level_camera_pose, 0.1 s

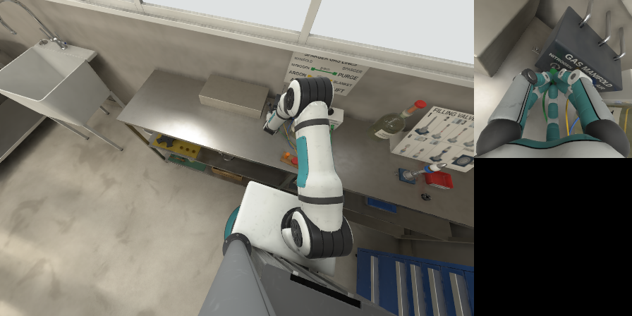R 259 841 678, 31 56 77, 82 25 -51, 12, tips 0 -15 147, 14 -4 147, 9 11 147, -7 10 146, -12 -6 147. Base. Camera 908, 0 92 40, 100 0 0
R565710419531556577582525449012t500500500i500500500m500500500r500500500l500500500 B500500500

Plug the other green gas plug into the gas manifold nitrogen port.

R565710420531556577582525449011r496492497l506509495
